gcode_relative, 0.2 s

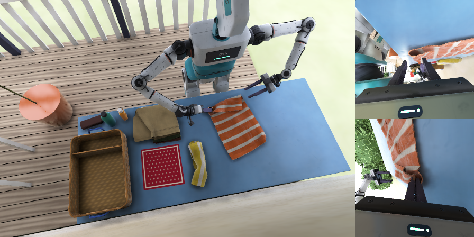R 339 -96 36, -10 81 -57, -27 -58 -77, 3. L 283 197 65, 6 -87 -50, 100 6 0, 53. Base. Camera 850 -400 1296, -37 6 -93, 22 98 -3

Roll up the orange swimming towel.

T1 G91 G1 X0.0 Y0.0 Z0.0 A0.0 B0.0 C0.0 S0.0
T2 G91 G1 X11.8 Y-12.9 Z0.0 A0.0 B0.0 C-1.8 S89.5
